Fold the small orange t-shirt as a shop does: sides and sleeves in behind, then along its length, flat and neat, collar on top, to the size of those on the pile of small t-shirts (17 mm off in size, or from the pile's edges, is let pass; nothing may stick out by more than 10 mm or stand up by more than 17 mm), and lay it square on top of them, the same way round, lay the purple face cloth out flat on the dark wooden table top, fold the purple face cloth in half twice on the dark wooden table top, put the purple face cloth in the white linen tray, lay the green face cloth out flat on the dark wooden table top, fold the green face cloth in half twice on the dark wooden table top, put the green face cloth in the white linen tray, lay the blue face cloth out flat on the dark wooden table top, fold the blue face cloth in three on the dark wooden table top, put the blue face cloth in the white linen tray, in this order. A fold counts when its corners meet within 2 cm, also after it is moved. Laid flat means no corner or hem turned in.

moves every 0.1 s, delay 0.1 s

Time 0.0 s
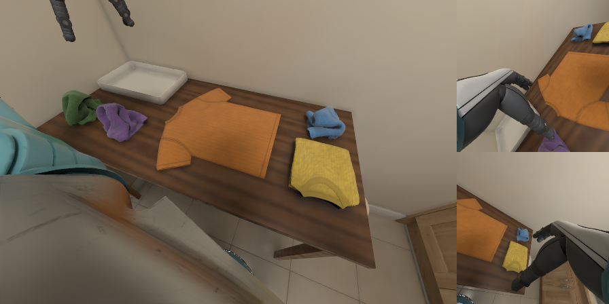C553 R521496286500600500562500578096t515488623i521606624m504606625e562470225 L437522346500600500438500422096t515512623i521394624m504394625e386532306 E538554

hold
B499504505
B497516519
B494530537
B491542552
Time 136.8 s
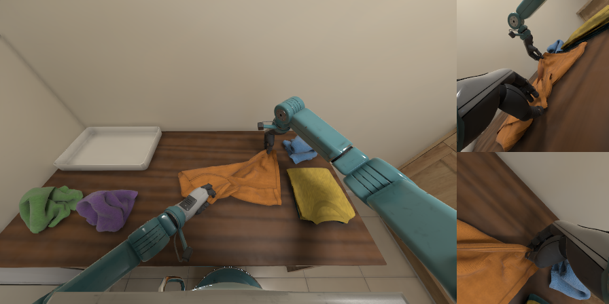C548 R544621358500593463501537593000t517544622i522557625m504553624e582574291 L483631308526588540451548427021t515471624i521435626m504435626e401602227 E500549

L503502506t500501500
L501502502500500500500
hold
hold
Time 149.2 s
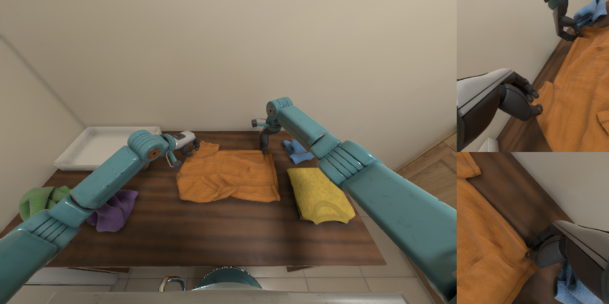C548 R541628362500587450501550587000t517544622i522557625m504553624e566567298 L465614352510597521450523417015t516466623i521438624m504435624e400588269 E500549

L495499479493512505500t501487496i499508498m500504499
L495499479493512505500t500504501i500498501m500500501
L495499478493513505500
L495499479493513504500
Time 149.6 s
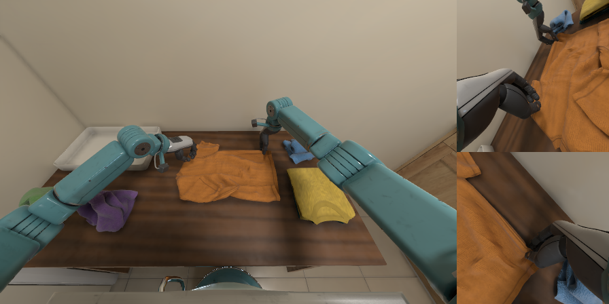C548 R541627363500587450501550587000t517544622i522557625m504553624e566567298 L462614342505600508432509427010t516463622i521440624m504437625e394582270 E500549

L495500482494510504500m500499500
L496500487495507503500i500499500
L498500493
hold
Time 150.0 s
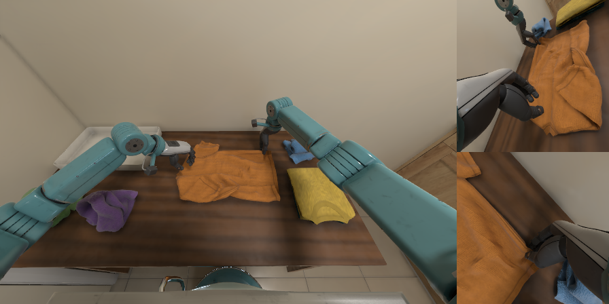C548 R541628362500587450501550587000t517544622i522557625m504553624e566567298 L460614335500600500423500436020t515471624i521436625m504435625e391580270 E500549

hold
hold
L504500500498498501500
L508500500496495503500
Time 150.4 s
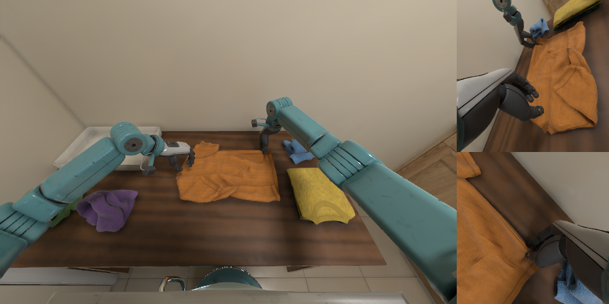C548 R541628362500587450501550587000t517544622i522557625m504553624e566567298 L460614334500600500423500436021t515471624i521436625m504435625e391580270 E500549

L512501501495492504500
L514501501493489505500
L515503500492488505500
L515503500492488505500
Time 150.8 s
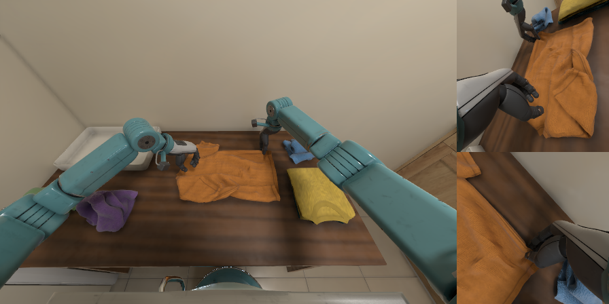C548 R541628362500587450501550587000t517544622i522557625m504553624e566567298 L466615334494599489434488426021t515471624i521436625m504435625e399581276 E500549

L513504500492489505500
L512504500493489506500
L511506500493488506500
L510506500492488505500
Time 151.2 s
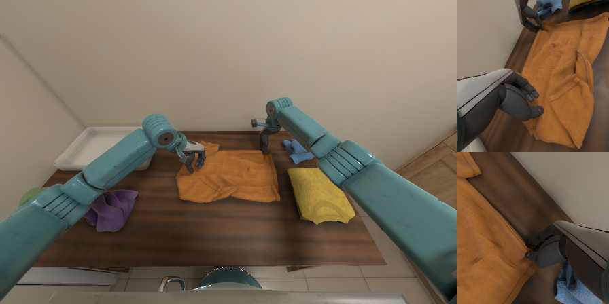C548 R541628362500587450501550587000t517544622i522557625m504553624e566567298 L471616333489597477448475418021t515471624i521436625m504435625e408582282 E500549

L509507500492488505500
L508507500492489506500
L506508499493489505500
L505509499493490504500
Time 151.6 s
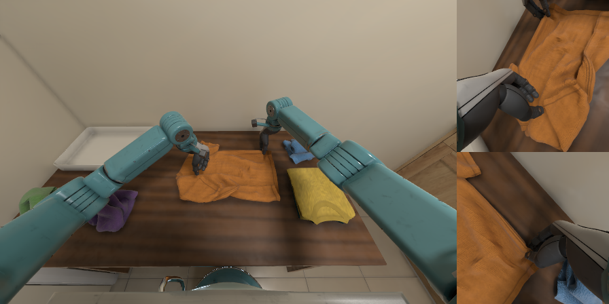C548 R541628362500587450501550587000t517544622i522557625m504553624e566567298 L474619333487592464465461415021t515471624i521436625m504435625e416582286 E500549

L504510499496494503500
L504512499
L503515498
L502517498
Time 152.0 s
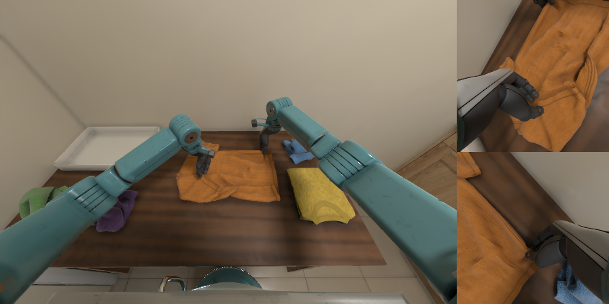C548 R541628362500587450501550587000t517544622i522557625m504553624e566567298 L475623332486590460471457414021t515471624i521436625m504435625e419583286 E500549

L501515499
L501511499
L500506499
hold
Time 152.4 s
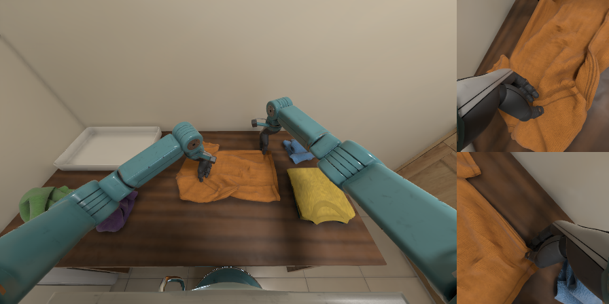C548 R541628362500587450501550587000t517544622i522557625m504553624e566567298 L476629331486590460471457414021t515471624i521436625m504435625e419585284 E500549

L500500500
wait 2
L500500499
L499500498
L499500497
L499500496500499500500
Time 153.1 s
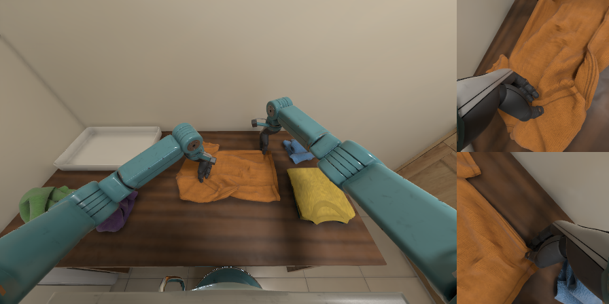C548 R541628362500587450501550587000t517544622i522557625m504553624e566567298 L476629331486591460471458414021t515471624i521436625m504435625e419585284 E500549

L498500495
L498500496
L498500497
L499500497
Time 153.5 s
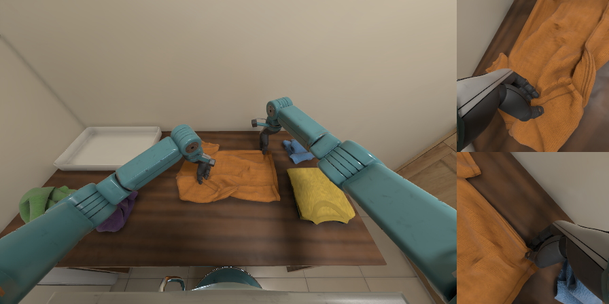C548 R541628363500587450501550587000t517544622i522557625m504553624e566567298 L475629329487591460471458414021t515471624i521436625m504435625e418586283 E500549

hold
hold
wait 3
L500500499
L500500498
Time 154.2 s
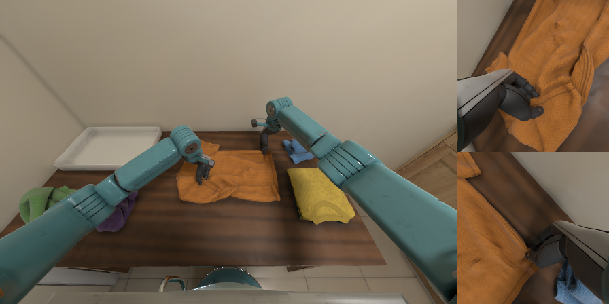C548 R541628362500587450501550587000t517544622i522557625m504553624e566567298 L475629328487591460471458414021t515471624i521435625m504435625e417586283 E500549

L500500497
L500500496
L500500495
L499500495
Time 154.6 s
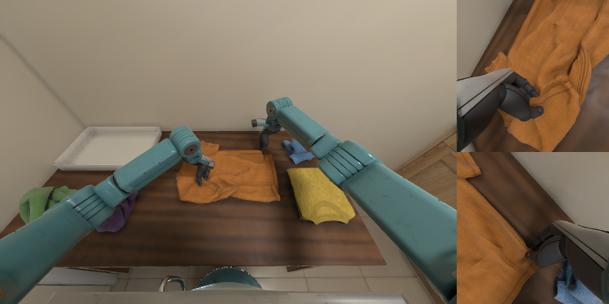C548 R541628362500587450501550587000t517544622i522557625m504553624e566567298 L475629327487591460471458414021t515471624i521435625m504435625e417586282 E500549

L499499496
L499498497
L500498497
L500498498
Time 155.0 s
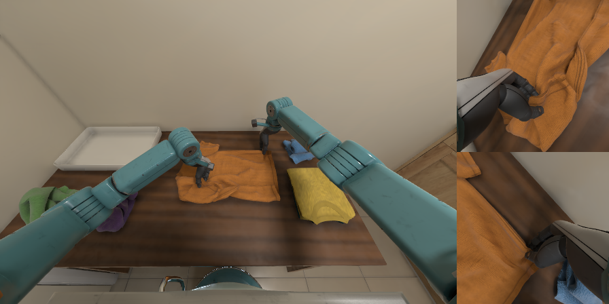C548 R541628362500587450501550587000t517544622i522557625m504553624e566567298 L475628325487591460471458414021t515471624i521435625m504435625e416587282 E500549

L500499499
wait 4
L500500501t500499500
L501500502t501492498i500505499m500503499
L501500503t500498500i500502500m500502500
